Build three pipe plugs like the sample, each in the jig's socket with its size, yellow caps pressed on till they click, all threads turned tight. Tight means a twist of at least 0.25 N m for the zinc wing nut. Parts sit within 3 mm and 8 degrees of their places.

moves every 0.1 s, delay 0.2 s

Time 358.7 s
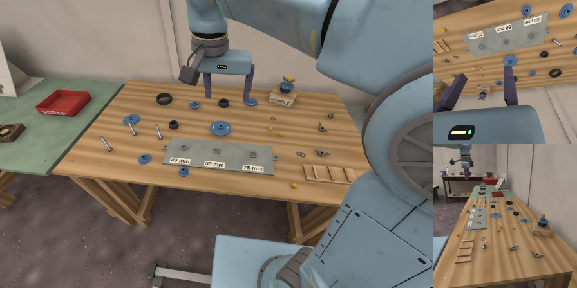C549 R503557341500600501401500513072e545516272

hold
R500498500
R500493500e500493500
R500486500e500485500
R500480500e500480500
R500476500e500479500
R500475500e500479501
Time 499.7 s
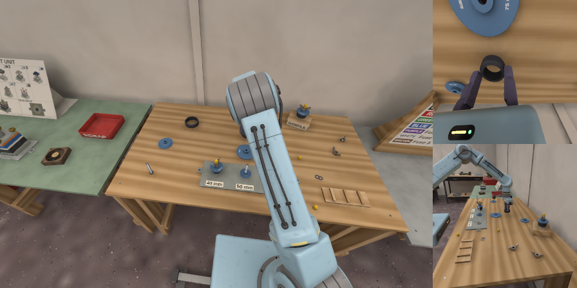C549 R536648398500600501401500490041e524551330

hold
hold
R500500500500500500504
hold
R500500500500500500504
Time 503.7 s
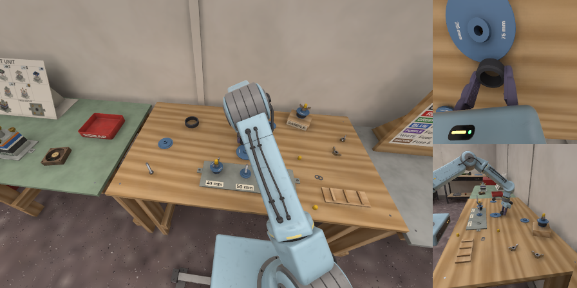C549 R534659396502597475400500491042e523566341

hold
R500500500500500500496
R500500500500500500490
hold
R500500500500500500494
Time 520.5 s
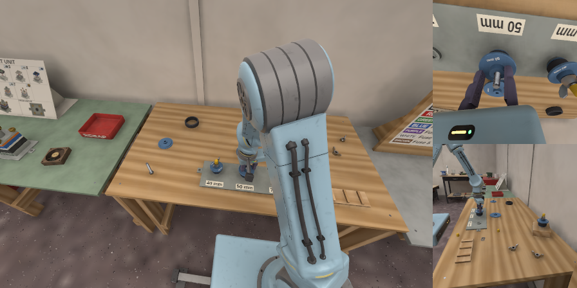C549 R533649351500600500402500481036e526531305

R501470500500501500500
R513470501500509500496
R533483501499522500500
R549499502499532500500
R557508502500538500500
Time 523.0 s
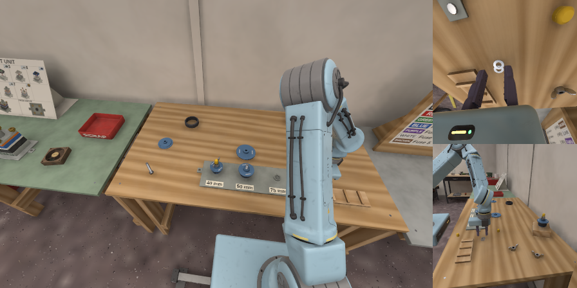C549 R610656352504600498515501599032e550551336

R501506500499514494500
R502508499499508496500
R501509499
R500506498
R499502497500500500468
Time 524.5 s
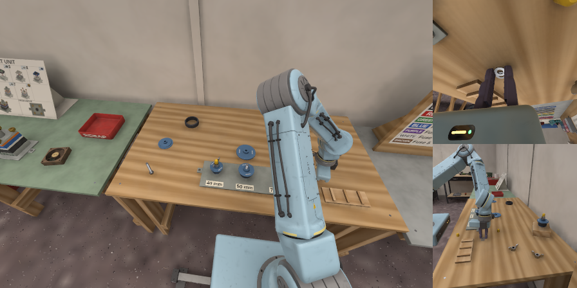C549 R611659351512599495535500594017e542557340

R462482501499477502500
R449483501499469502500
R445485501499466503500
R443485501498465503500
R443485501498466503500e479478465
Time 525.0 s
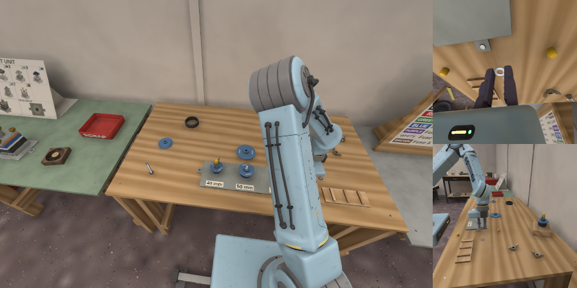C549 R590650352510599499491502600017e533543325

R443486501499466503500e482480466
R444486500499465503500e487482466
R443485501499465503500e490484468
R442485501499465504500e493486470
R447486501499468503500
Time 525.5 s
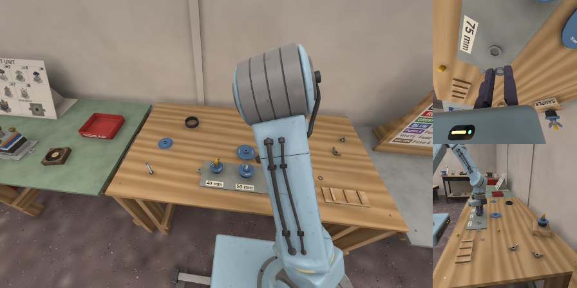C549 R562643353506600501436503577017e525534310

R452488501499470503500
R464491500499478502500
R479495500499487501500
R489497500499494501500
R497499500500498501500
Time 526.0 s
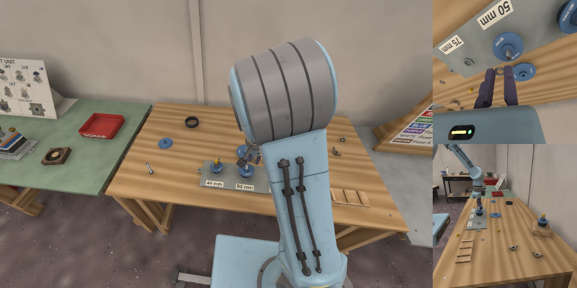C549 R536636353501600500406500533017e522528297

hold
hold
R500501500
R499502499
R497503499
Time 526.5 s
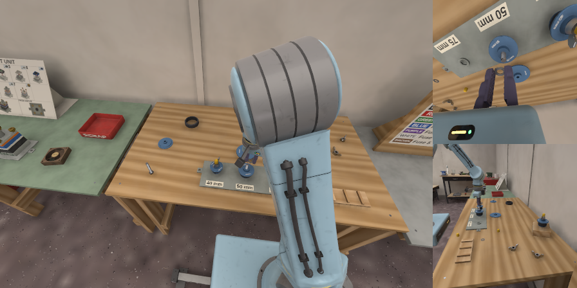C549 R536636353500600500405500532017e522527296

R496504498
R497505498
R498505498
R498505499
R498505499
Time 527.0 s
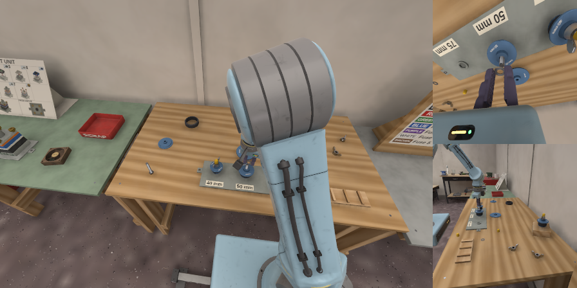C549 R534638352500600500405500532017e521528297

R499504500
R499503500
R499503500
R500503500
R500503500
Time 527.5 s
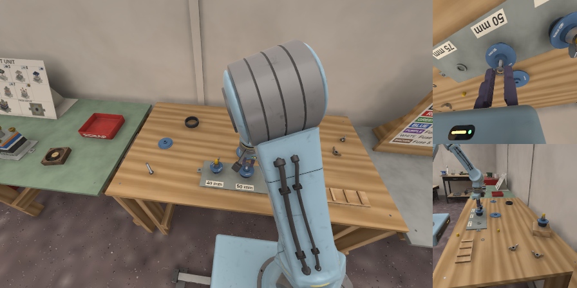C549 R533640352500600500405500532017e520529298

R500503500
R500504500
R500505500
R500505500
R500505500
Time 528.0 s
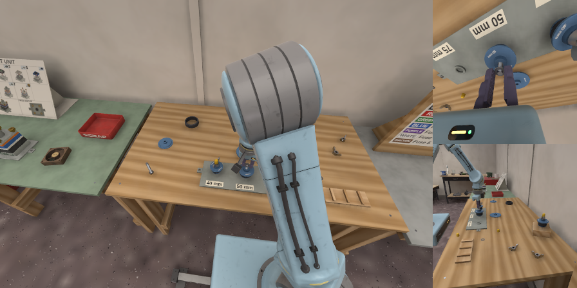C549 R533642352500600501405500532017e520530299

R500506500
R500506500
R500505500
R500505500
R500504500
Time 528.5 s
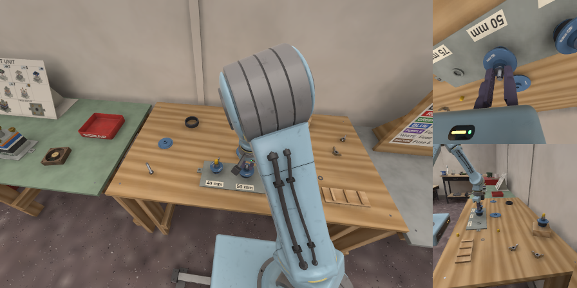C549 R533646352500600500405500532017e519531302

hold
hold
R500500500500500500513
hold
hold
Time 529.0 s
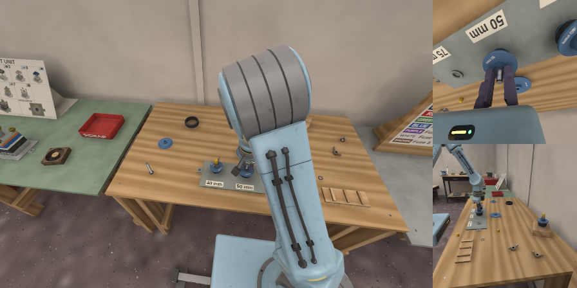C549 R533647352500600500405500532019e519532303

hold
hold
R499496500
R498490500500500500503
R502480502
R510471504
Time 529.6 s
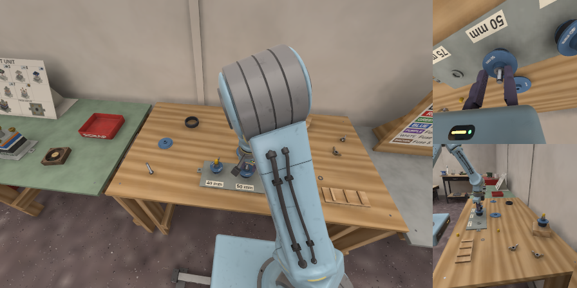C549 R533646352500600500405500532030e519531302

R527478508500499500500
R544494512500497500500e518500513
R556503516500497500500e521505525
R559505516500497500500e525507528
R559506516500497500500e528509528
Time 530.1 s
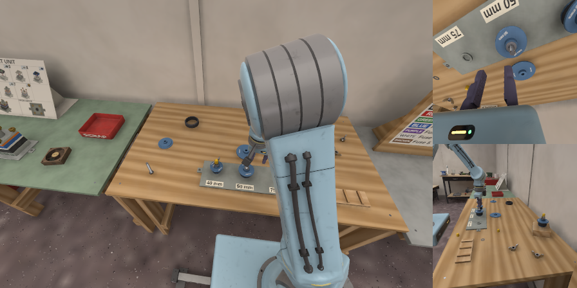C549 R547637356500600500404500529033e528529303

R560507517500497500500e529511528
R560506516500497500500
R559506516500497500500
R558505516501497500500
R558506516501497499500
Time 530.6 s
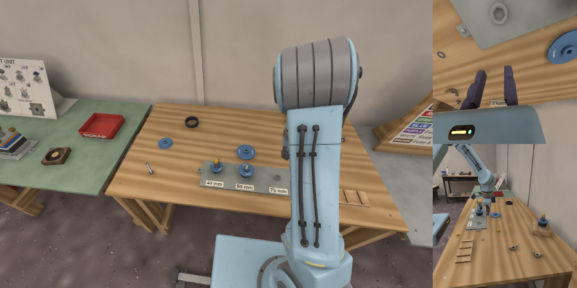C549 R577640364500600500403500524033e541533315

R559506516500497499500
R559506516500497500500e536521522
R559506516501497500500e537523520
R559506516501497500500e539524518
R557506515500497500500
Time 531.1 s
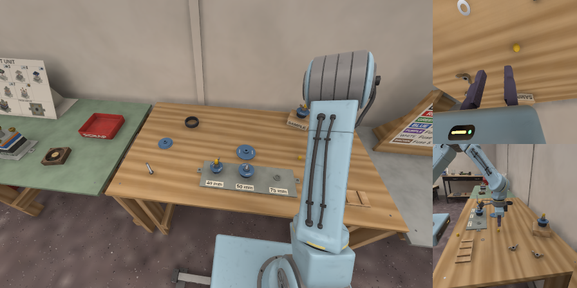C549 R612643373500600500402500518033e565545330

R552506514500497500500
R538510511
R521513506
R506510502
R501504501
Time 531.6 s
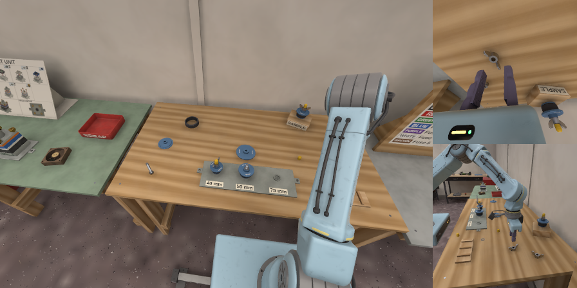C549 R638648380500600499401500513033e582558336

hold
hold
R500507500
R501514499
R501519499
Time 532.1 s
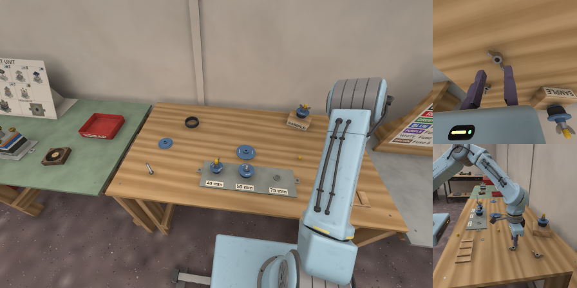C549 R639650380500600500401500513033e583559337

R501519499
R500516500
R500512500
R502507500
R503502500
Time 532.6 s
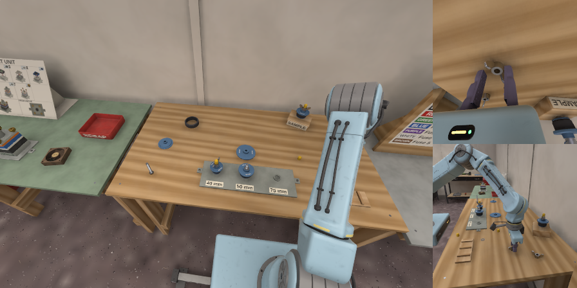C549 R639659380500600500401500513033e584563339

hold
hold
R500500500501500500467
hold
hold
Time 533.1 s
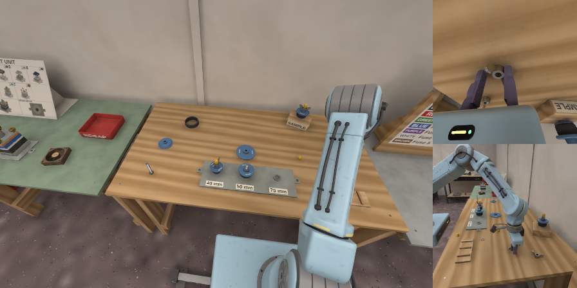C549 R640660380500600500401500513033e586564339

hold
hold
hold
hold
hold
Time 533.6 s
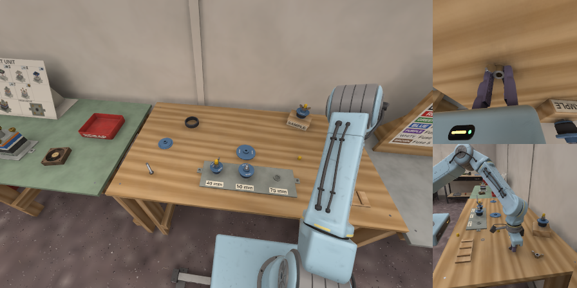C549 R640660380500600501401500513019e586564339

R499492500
R495484498500496500500
R478482493500484500500e484479490
R459486487499471500500
R446487483500463499500
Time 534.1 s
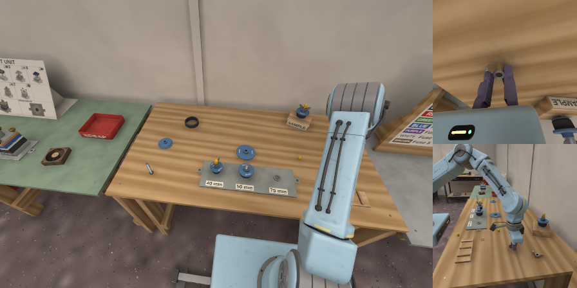C549 R639657380500600501401500511019e585561338

R444488481500460500500
R442488481500458500500
R442489482500458500500
R442489482500459500500
R442489481500459500500
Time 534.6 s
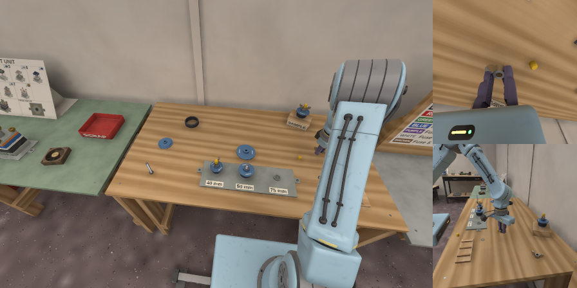C549 R612650371500600500416501446019e572543326

R443489481500459500500
R442489481499458500500e479481476
R442489481499459501500e479484477
R442489482500459501500e482485477
R444489482500459500500
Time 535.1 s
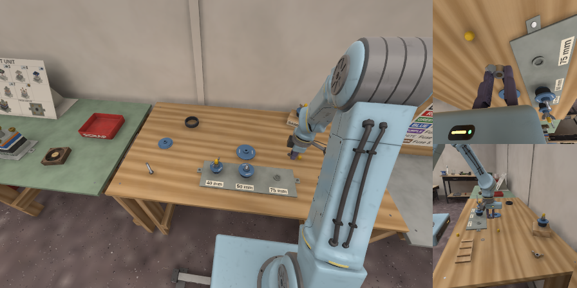C549 R577643360501600500488500401019e559528309

R444489482500460500500
R446490482499461501500
R450491484499464501500
R463493489500474500500
R477496493500484500500
